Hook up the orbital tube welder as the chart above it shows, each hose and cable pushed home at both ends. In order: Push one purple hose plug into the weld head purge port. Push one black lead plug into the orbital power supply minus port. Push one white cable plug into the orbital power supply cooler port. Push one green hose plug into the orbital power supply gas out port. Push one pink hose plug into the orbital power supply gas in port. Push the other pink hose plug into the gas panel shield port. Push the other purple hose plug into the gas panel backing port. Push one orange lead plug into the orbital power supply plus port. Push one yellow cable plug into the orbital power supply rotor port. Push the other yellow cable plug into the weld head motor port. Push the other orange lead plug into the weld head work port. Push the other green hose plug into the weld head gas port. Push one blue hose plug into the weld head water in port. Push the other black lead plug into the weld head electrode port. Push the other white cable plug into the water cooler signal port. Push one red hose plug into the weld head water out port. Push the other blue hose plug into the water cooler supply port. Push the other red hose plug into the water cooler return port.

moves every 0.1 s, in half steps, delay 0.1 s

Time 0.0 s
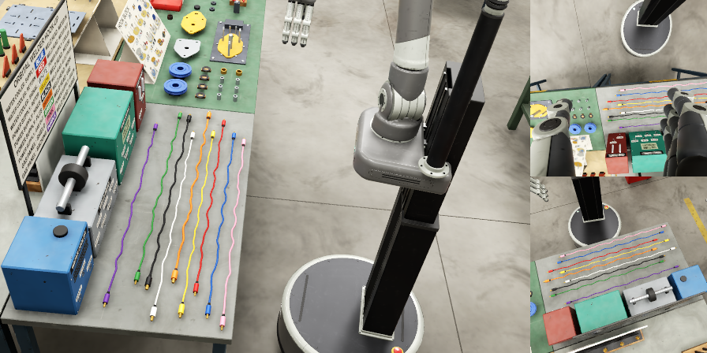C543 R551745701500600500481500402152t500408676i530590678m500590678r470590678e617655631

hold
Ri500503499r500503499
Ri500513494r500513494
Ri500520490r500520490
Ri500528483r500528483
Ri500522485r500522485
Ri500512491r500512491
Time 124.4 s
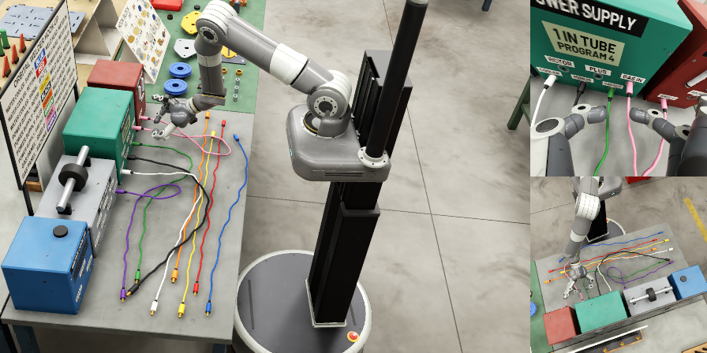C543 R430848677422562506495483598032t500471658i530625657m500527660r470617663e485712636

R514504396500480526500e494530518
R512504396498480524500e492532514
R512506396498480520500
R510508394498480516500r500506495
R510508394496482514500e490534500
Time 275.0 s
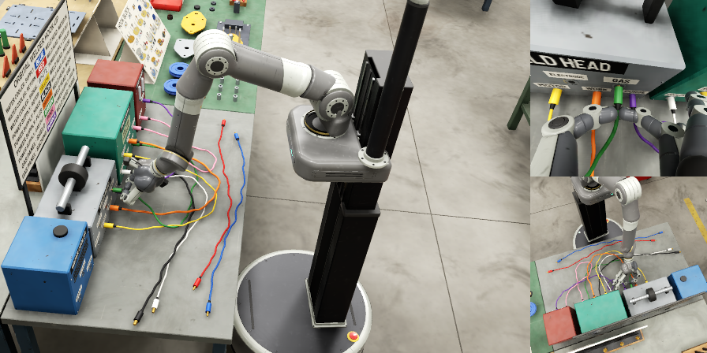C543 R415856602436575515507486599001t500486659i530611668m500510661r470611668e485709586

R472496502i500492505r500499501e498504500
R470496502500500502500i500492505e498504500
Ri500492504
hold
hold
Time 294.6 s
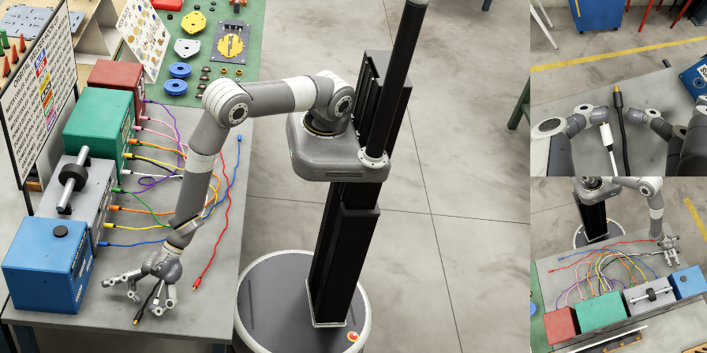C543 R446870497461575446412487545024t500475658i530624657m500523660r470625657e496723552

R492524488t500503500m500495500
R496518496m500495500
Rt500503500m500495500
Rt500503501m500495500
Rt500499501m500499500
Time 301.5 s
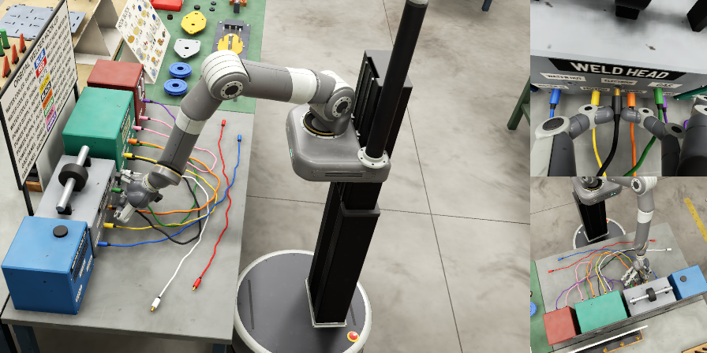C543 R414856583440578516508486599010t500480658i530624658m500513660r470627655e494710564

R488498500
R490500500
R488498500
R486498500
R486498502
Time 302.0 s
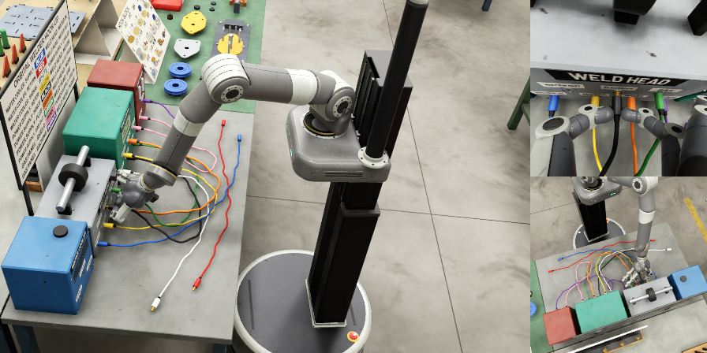C543 R412856582441579517509486599010t500480658i530624658m500513660r470627655e494712563

R490500502
hold
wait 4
R494498500t500509495i500502498m500486492r500501499
R496498500t500501500i500501500m500499500r500501500
R500500500t500498500m500501500
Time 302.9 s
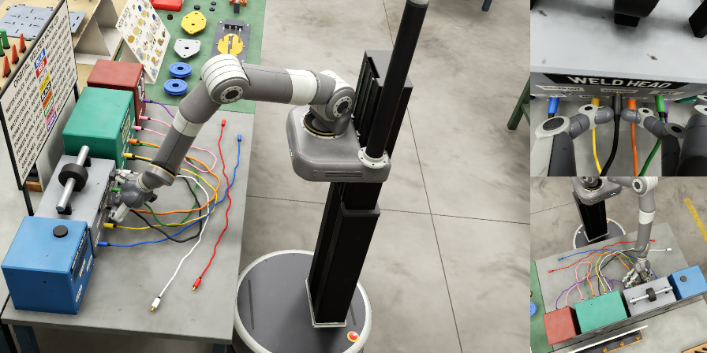C543 R411856582441579517509486599010t500480658i530624658m500513660r470627655e494712563

R506500500500498502500t500497500m500503500r500501499
R514504500500496506500t500497500m500503500
R518504500500496508500
R518504500500496506500t500500499m500503500r500502498
R514504496500498506500t500501500r500500499
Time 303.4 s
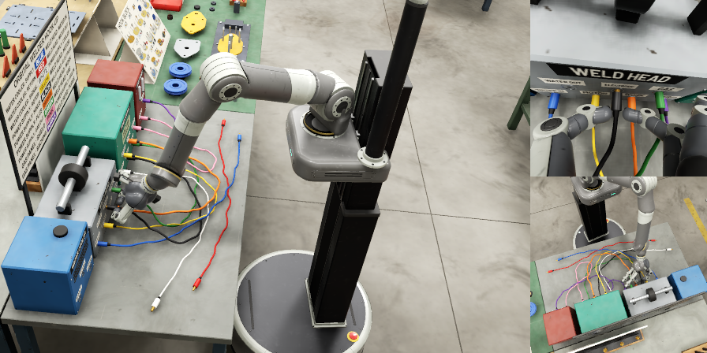C543 R413856583437576516508486599016t500477658i530623658m500516660r470625657e493712564

R508502500t500502500i500501499
hold
Rr500503497
Ri500502498r500503497
Rr500503497
hold
Rt500505500m500495500r500505495
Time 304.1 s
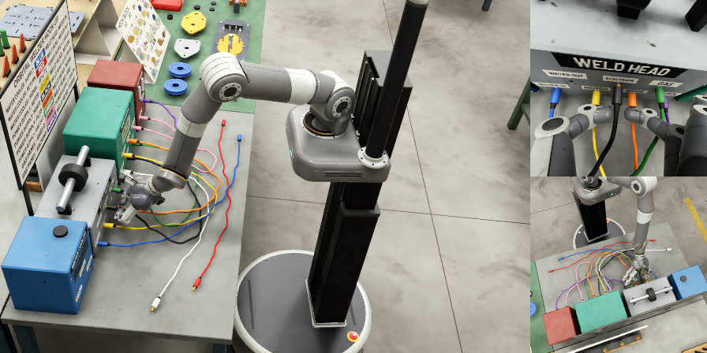C543 R415857582435575515507486599016t500479658i530622659m500519660r470619662e493712564

R500502500
Rm500495500
R500502500t500504500m500495500
Rm500495500
Rt500504500m500495500
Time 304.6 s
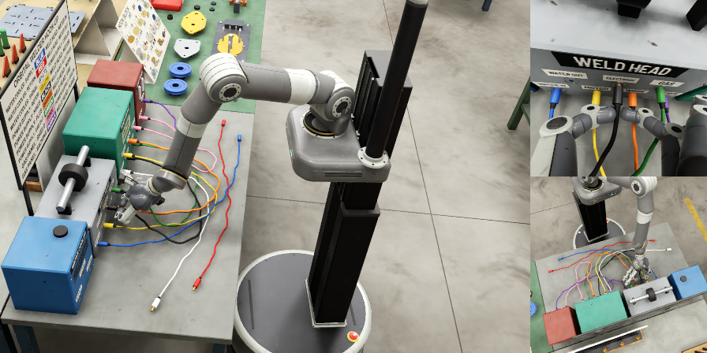C543 R415857582435575515507486599005t500484658i530622659m500512660r470619662e493712564

Rt500504500m500495500
R500496502t500499499m500494499
R498494502t500503498i500502498m500495497r500505495
R492494502t500510494i500499501m500484490r500502498
R488496502t500517490i500496504m500476483r500499501
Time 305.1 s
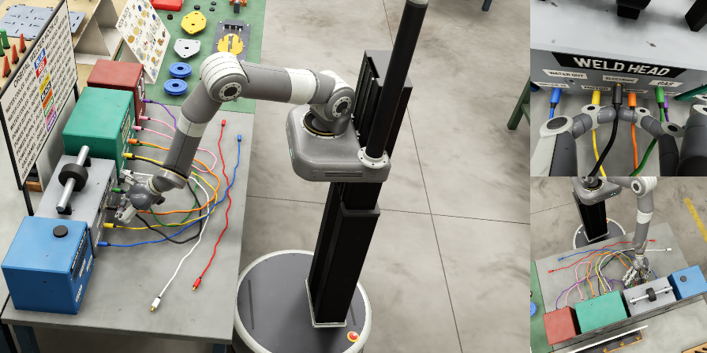C543 R415856582435575515507486599002t500484659i530622659m500509661r470619662e493712565

R484496502t500520488i500492506m500473480r500495504
R478496504i500491507r500494504
R474496504t500519488i500492506r500494505
R470496504i500492505m500472479r500494504
R472496504i500494504r500492505
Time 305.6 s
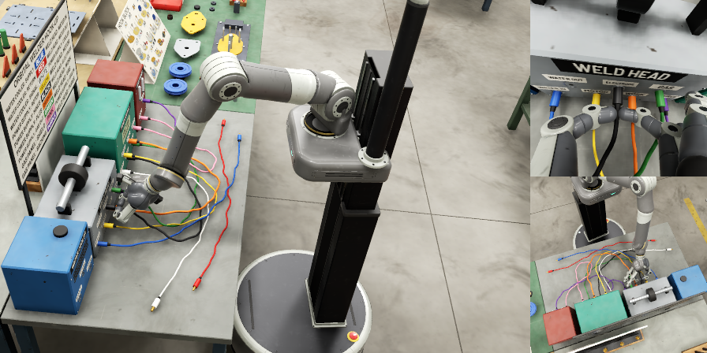C543 R414856582436575515507486599002t500485659i530611668m500510661r470611668e493712565

R470496504i500494503
Ri500494504r500495503
R472496504r500495502
Ri500495503r500496502
Ri500499500r500496502
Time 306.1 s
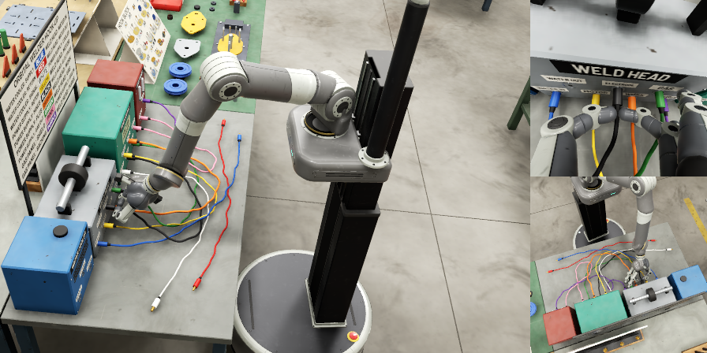C543 R413856582436575515507486599002t500485659i530603673m500510661r470602673e492712565

Rt500517489i500502498m500474482r500499500
R474496504t500506495i500512493m500489490r500509494
R478494504t500493498i500519487m500508497r500520487
R486490504500500502500t500486501i500519486m500516500r500519487
R498472502t500484503m500519502r500514490
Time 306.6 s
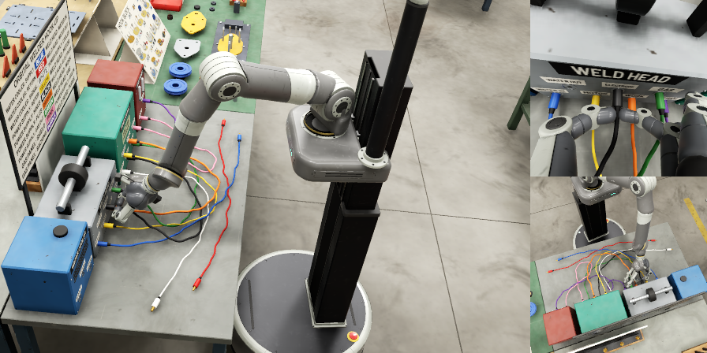C543 R413856583436575515507486599005t500483656i530615665m500512657r470613666e492712565

R516448496t500487502i500509492m500512502r500509493
R532444490502494502500t500495500i500505496
R536454482502484508500t500500499i500504496
R538472476502476514500m500499500
R538486470502472518500
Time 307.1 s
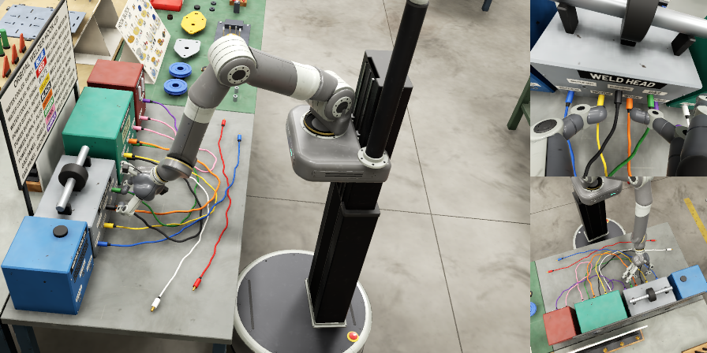C543 R418844580431572510499485599033t500470658i530624658m500527660r470625657e497701567

R540496460500470518500e494510500
R540504452498468518500
R542510446498466518500
R544514442498466516500
R544518436496466512500
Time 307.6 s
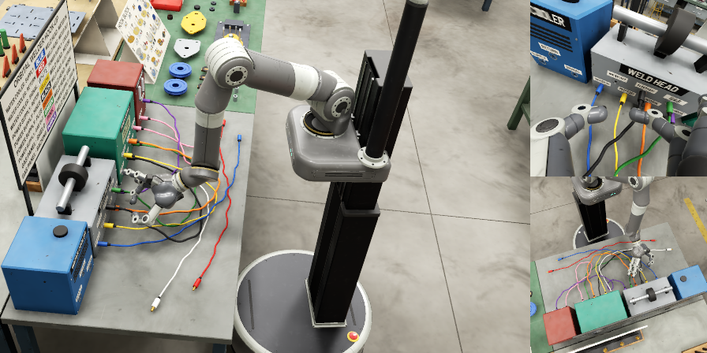C543 R429843567420559488473483595032t500471658i530625656m500526660r470625657e496703568

R546524428496466508500
R546528426498464504500e492536480
R546530420500464500500e500530474
R546532418502466496500e504524476
R544534418504466492500e508516474
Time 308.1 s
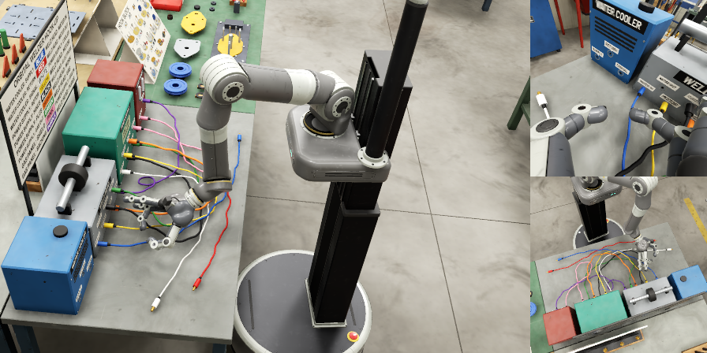C543 R442850546426556462445482581032t500471658i530625656m500526660r470625657e494712563

R542534420506466488500e514510470
R540534420508468486500e518506470
R538534424510470486500e520504470
R534534428512470486500e522506468
R530532436514470488500e518504474
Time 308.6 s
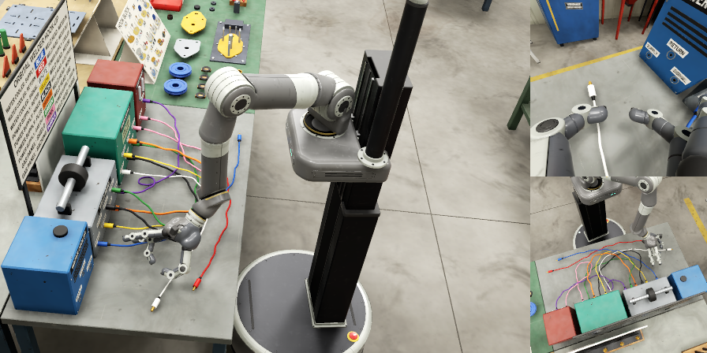C543 R453860523447566447421484559032t500471658i530625656m500526660r470625657e498716554

R524528448514474488500e512504484
R516522464510480492500e506504490
R508516478506488496500e502508494
R504510490502494498500e500508496
R502504496
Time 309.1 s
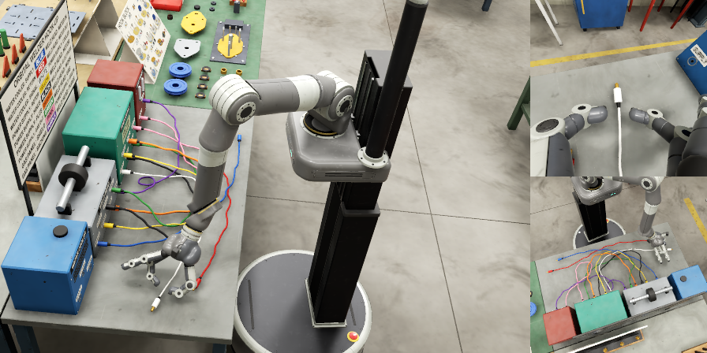C543 R458867512462574445410485542032t500471658i530625656m500526660r470625657e501718549

hold
hold
R492508492t500503500m500497500
R486516482500498498500t500505500m500495500
R484524478m500495500
R486528480500498500500t500504500m500495500
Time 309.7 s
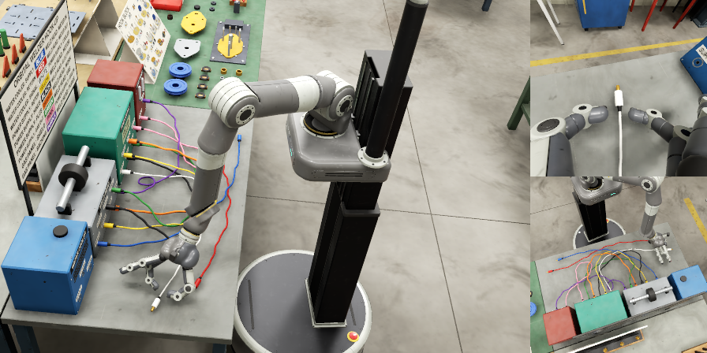C543 R457869510463575444410486541027t500473658i530625656m500524660r470625657e500720549

R492526486t500503500m500495500
R496518494t500503500m500495500
R500510500t500503500m500495500
Rt500503501m500495500
R498506504t500503501m500495500
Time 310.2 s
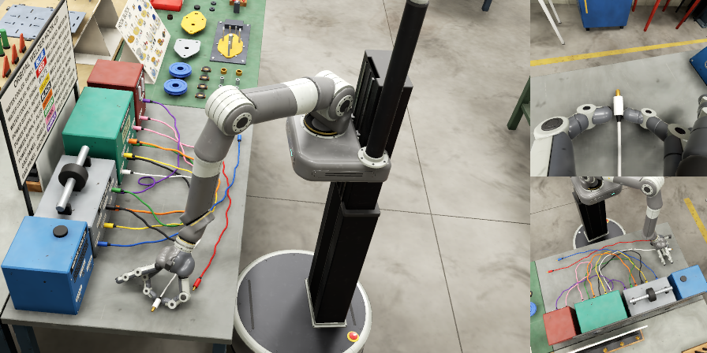C543 R455874506464574444409487540015t500478657i530625656m500517660r470625657e499726548

Rt500503501m500495500
Rt500499500m500499499
Rt500505497i500496504m500490494r500498502
Rt500511493i500493506m500481487r500494505
Rt500516491i500493506m500475483r500491508
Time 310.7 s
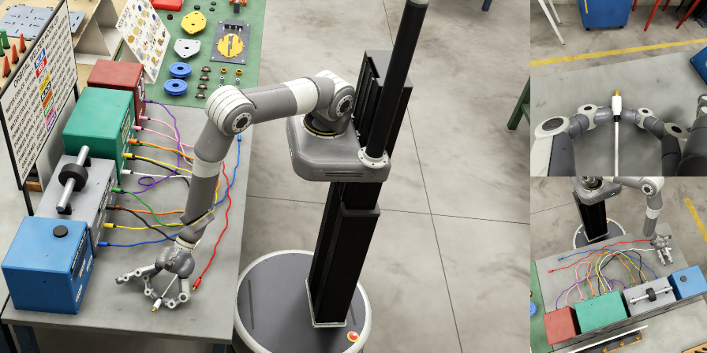C543 R455874506464575444409487540009t500480657i530624658m500512659r470624658e498726548

Ri500492506r500492507
Rt500517491i500492506m500474483r500492506
Ri500492506r500491507
Ri500492505r500491507
Ri500492505
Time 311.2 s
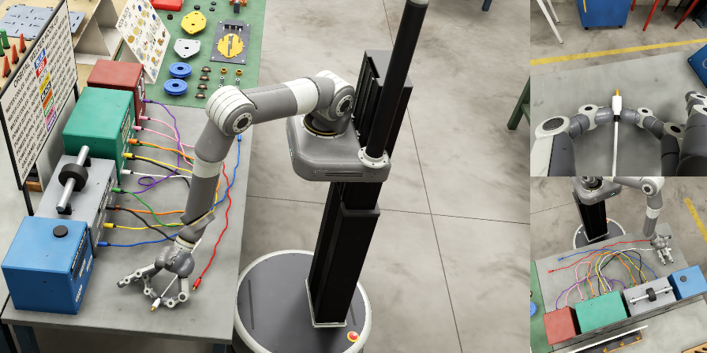C543 R455874507463575445410485540008t500481657i530612667m500512660r470616665e499725548

Ri500492505r500493505
Ri500492505
Ri500492504r500493505
hold
hold
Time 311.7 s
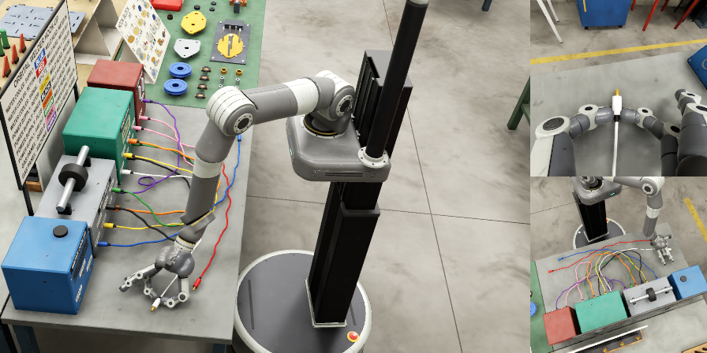C543 R455874507463575445410485540008t500481657i530599675m500512660r470615665e499725548

Ri500516490r500511490
Ri500516491r500513489
Ri500516490r500514487
Ri500515489m500473481r500503497
Ri500513489r500497503
Rr500495505
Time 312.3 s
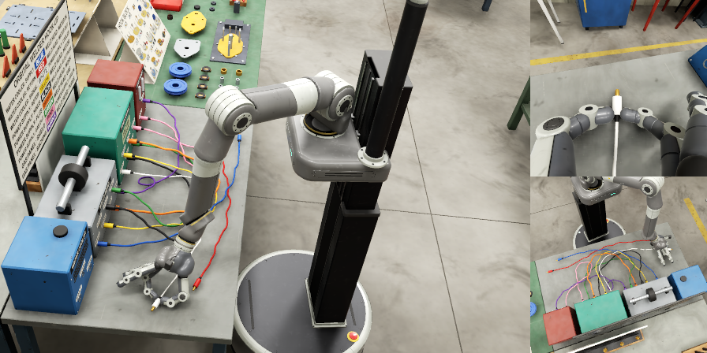C543 R455874507464575444409486540008t500481657i530617664m500513660r470627654e499725548

Rr500495504
hold
hold
R502490500
R502470500500502500500e512472498
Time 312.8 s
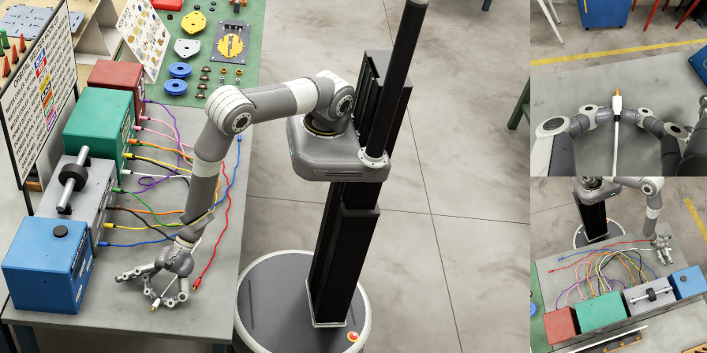C543 R455874507464575444409486540008t500481657i530626655m500513660r470621660e498725548

R502438502498508502500e524446498
R506416506494516504500e532428500
R506418508490524508500e536438496
R504434510486530512500e534460488
R502450512486532514500e530476484
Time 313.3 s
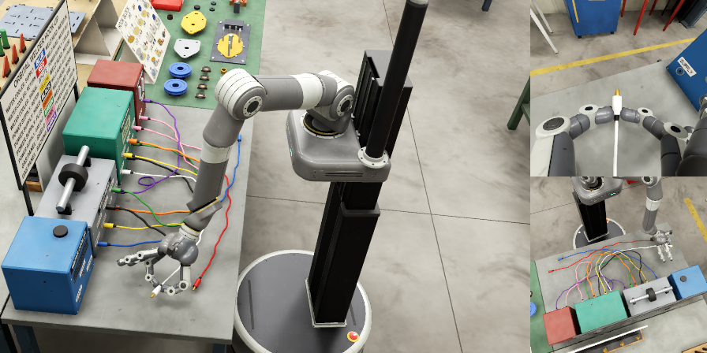C543 R456858508455571446415486551008t500481658i530626655m500512660r470621660e505711548

R500462516488534514500e528490478
R496470520490536514500e530498474
R494478520492536514500e528504472
R490486520496536510500e530506470
R484494524498538506500
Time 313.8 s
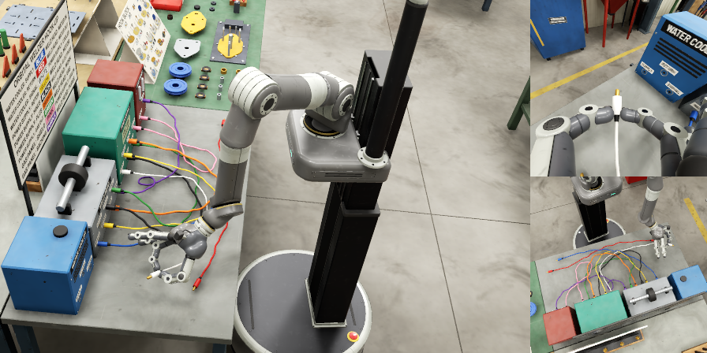C543 R455847513432559457438483576008t500481658i530626655m500512660r470621660e513708543

R478500524500538502500
R474506524502538496500
R470510522504538490500
R466514522504536486500
R460520522504536484500
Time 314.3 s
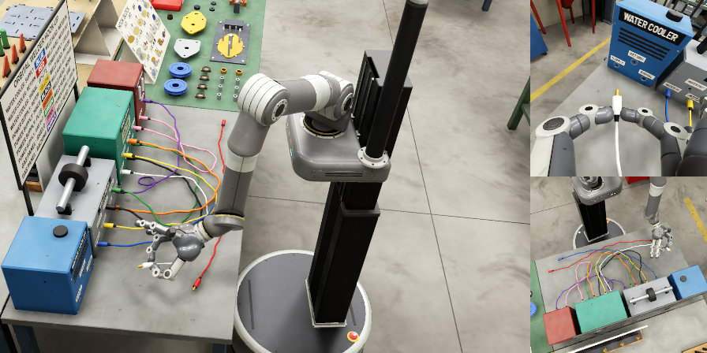C543 R448847520422560483467483593008t500481658i530626655m500512660r470621660e518708538

R456526522502534482500
R452530518500532480500
R442534518500530478500
R432542516500526482500
R422548514498520488500
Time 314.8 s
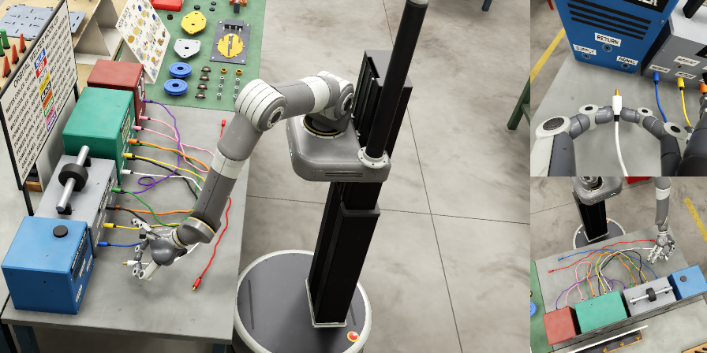C543 R435855526432573508496486599008t500481658i530626655m500512660r470621660e516713537

R422548512498510494500
R428540510
R450526506500500500500
R470514502
R488504500
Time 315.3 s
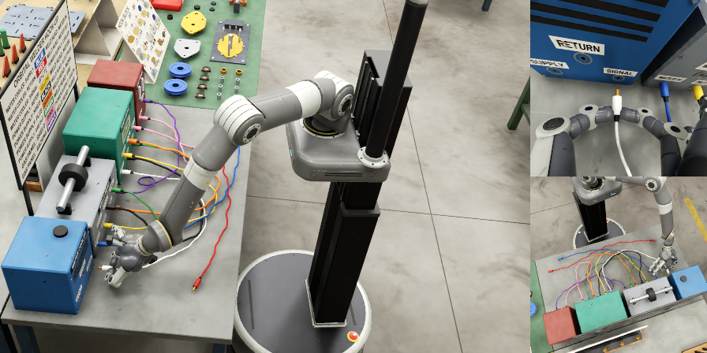C543 R416867529438577514505486599008t500481658i530626655m500512660r470621660e504728542

hold
R500498502
hold
R498500500
R492498500500502498500
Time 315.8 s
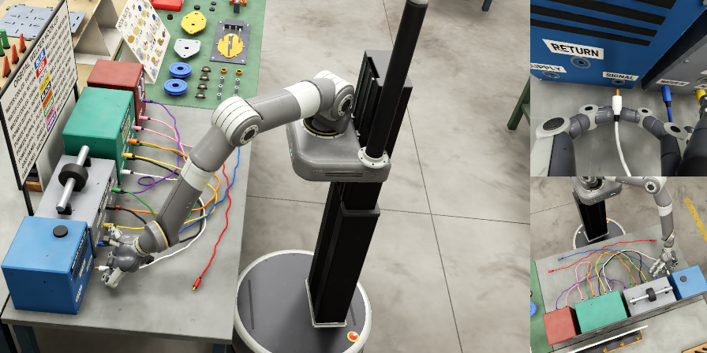C543 R415868529438577513504486599008t500481658i530626655m500512660r470621660e503729542

R486496500500504498500
R484496502
R486498502500502498500
R488498500
R488500502
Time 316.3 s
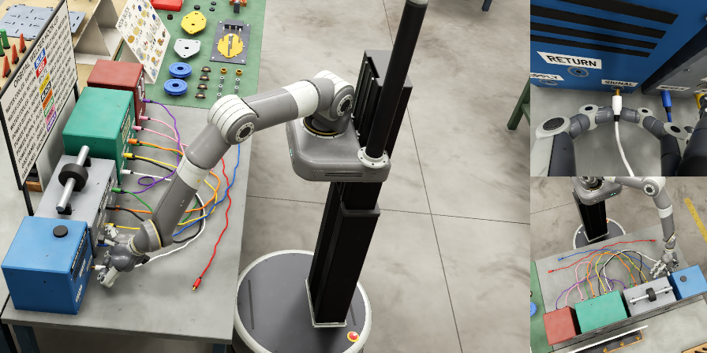C543 R411867529439578515506486599008t500481658i530626655m500512660r470621660e500730545

R488500500
R486498500
R486498500
R486500500
hold
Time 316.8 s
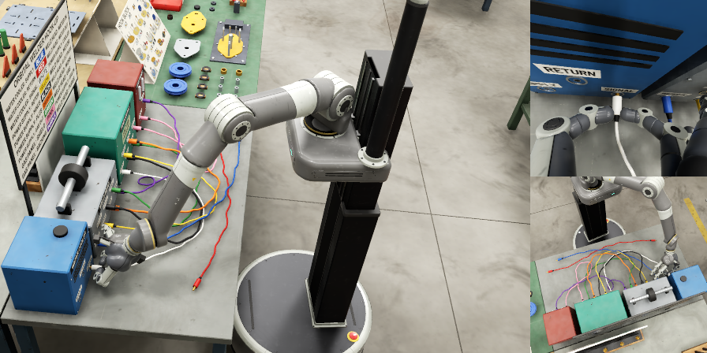C543 R409867529439578515506486599008t500481658i530626655m500512660r470621660e498731547

hold
hold
R492498500t500509495m500484491r500498502
R496498500t500501499m500498499r500500501
R500498500500500502500t500499500m500501500r500500499
R504500500t500497500m500503500r500500499
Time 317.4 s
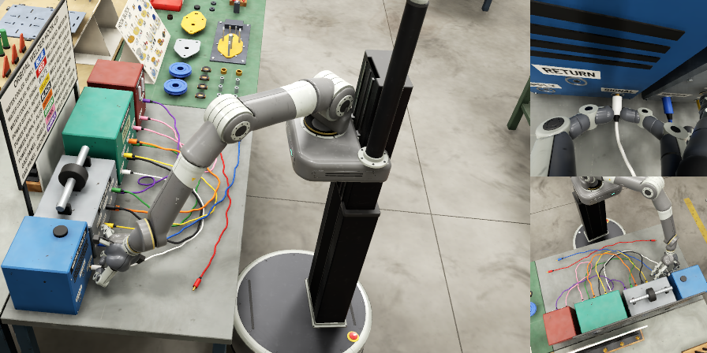C543 R409867529439578515506486599008t500481658i530626655m500512660r470621660e498731547

R512504498500500504500t500496500m500503500
R520506498500500506500t500497500
R520504498502500506500t500499500
R514502498t500501500i500500501m500503500r500502499
R508502500500500502500t500502501i500499501
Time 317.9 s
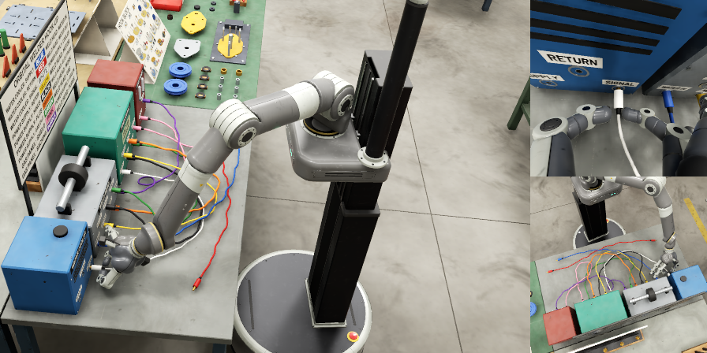C543 R412868529436575515507486599015t500477657i530626655m500516660r470620660e502731542

Rr500502499
Ri500499501r500502499
Rt500501500r500502499
Rt500505500m500495500r500501499
R500500502t500505500
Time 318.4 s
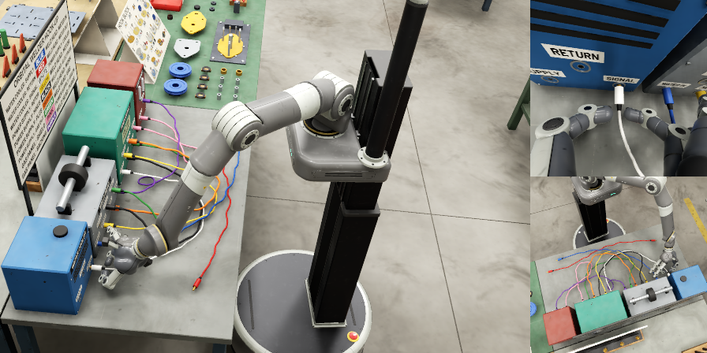C543 R413868529435575515507486599015t500479658i530625656m500518661r470625657e504732541

R500502500t500505500m500494500
Rt500504500m500494500
Rt500504500m500494500
Rt500504500m500494500
Rt500504499m500497499
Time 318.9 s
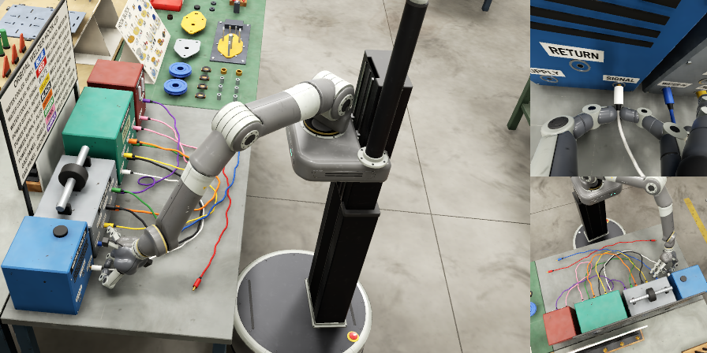C543 R413868529436575515507486599002t500485658i530625656m500511661r470621660e504732541

R500498500t500503498i500499501m500493496r500503497
R498496500t500504497i500496504m500492495r500502498
R496494502i500493506m500491495r500500499
R490494502t500505497i500494505r500500499
R486494504m500490494r500500499
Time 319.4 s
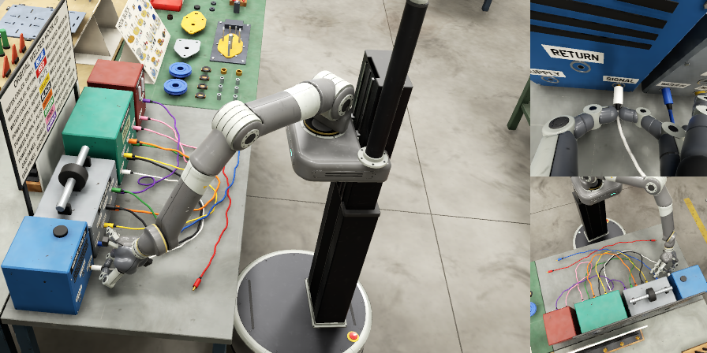C543 R413868529436575515507486599000t500486658i530620661m500510661r470618663e504731541

R480496504t500506496i500496503m500489494r500502498
R476498504i500496503r500503498
R476498506t500507496i500495503m500488493
R474498508
R476500506t500508496i500497502m500486492r500501499
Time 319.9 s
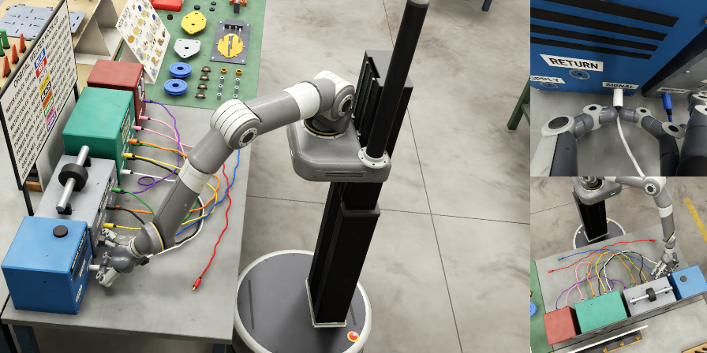C543 R411867529436575515507486599001t500486658i530613666m500510661r470616664e502732542

Ri500497502m500485492
hold
Rt500509496i500497502m500483491r500501499
hold
Rt500509495r500503498
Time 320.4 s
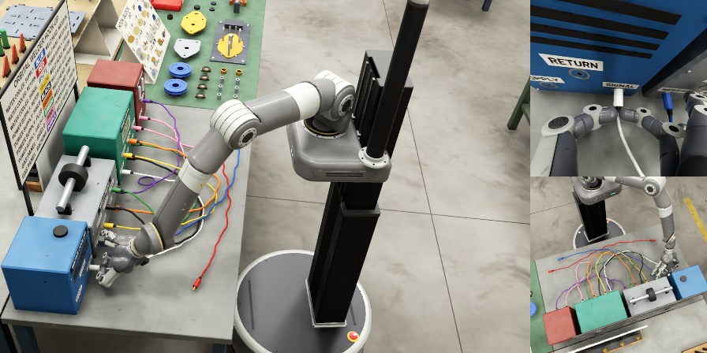C543 R411867529436575515507486599001t500486657i530610668m500510661r470613667e502732543

Rt500504497i500503498m500490494r500505496
R480496508t500493500i500510493m500505498r500509493
R486490506t500486501i500515489m500515500r500509492
R494480506t500485502m500518501r500509492
R510456504t500485503m500513501r500505496
R532444502500500500500t500493501i500502498r500503497
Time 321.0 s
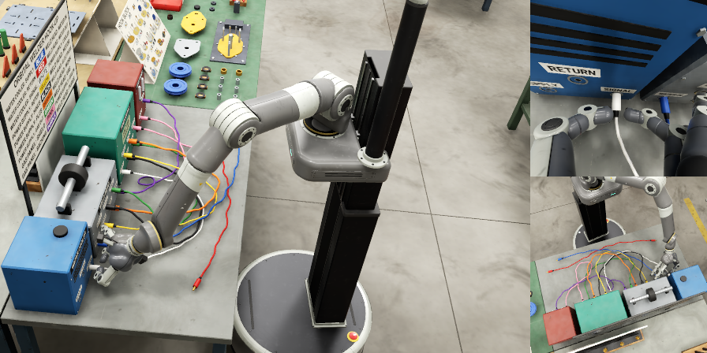C543 R409865530435575515507486599021t500477657i530623659m500521660r470619662e502730543

R538446496502490506500t500498500m500501500r500505496
R540466500502484510500
R542480504502480512500t500501500e526470490
R546484506502476514500e500470514
R554490506502472518500e492478518
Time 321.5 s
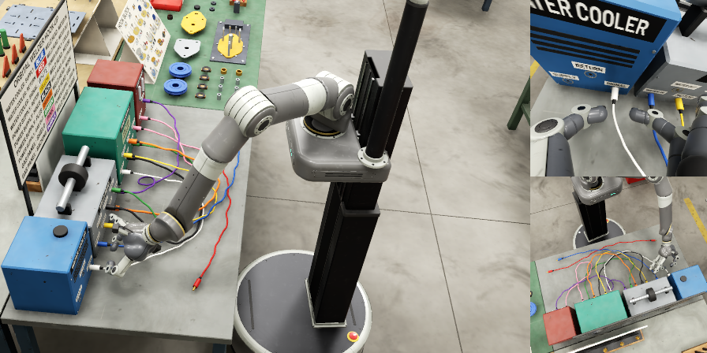C543 R419854529429570508497485599033t500471658i530624657m500527660r470624657e511717540

R562496502500468520500
R570502500498468518500
R576506502498466514500
R582510504496464512500
R588514504496462508500
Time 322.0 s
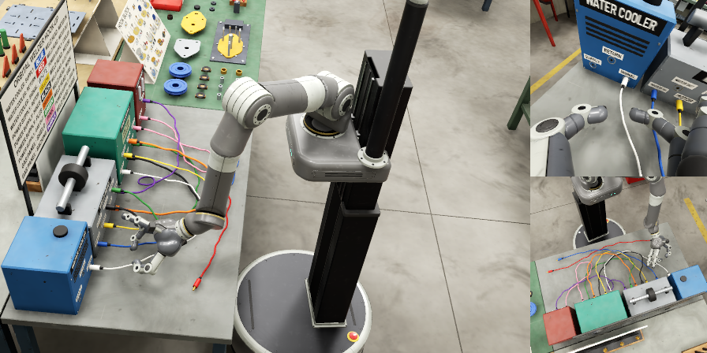C543 R437852530420558486470482594032t500471658i530625657m500527660r470625657e509714542

R592520506498462502500
R590522508502464496500e490520502
R590524508504464492500e492516500
R588524508506464490500e494514500
R584526510508464488500e494510500
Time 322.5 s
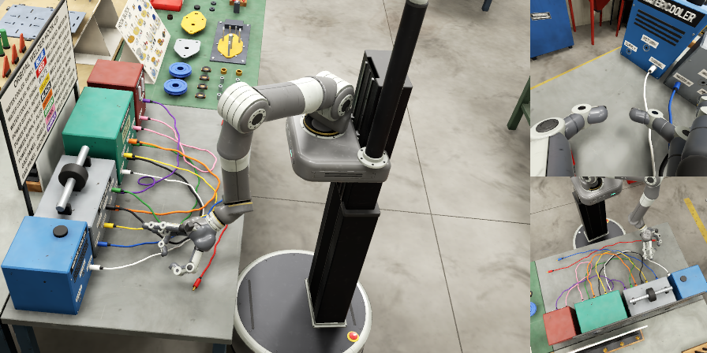C543 R462857530430559459440483578032t500471658i530625657m500527660r470625657e506719543

R578528508512466484500e502504496
R570526506514468484500e508500494
R558524506514472488500e510496490
R544522506512476490500e508500492
R528518504508482492500e504504494
